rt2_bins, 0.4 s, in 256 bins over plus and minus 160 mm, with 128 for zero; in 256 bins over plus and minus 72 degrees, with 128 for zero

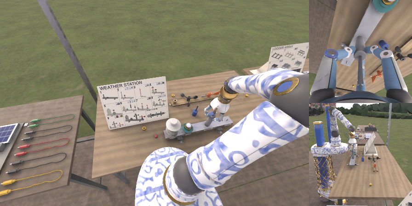R 323 -300 147, 1 0 -100, 100 -3 1, 25, tips 0 -21 146, 16 10 146, -17 12 146. Base. Head -14 50. Camera 16 133 756, 62 -16 -77, -25 -97 0

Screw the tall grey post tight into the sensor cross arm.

0 128 127 128 129 129 45 237 128 128 128 128 128 128 128 128 128 128 128 128 128 128
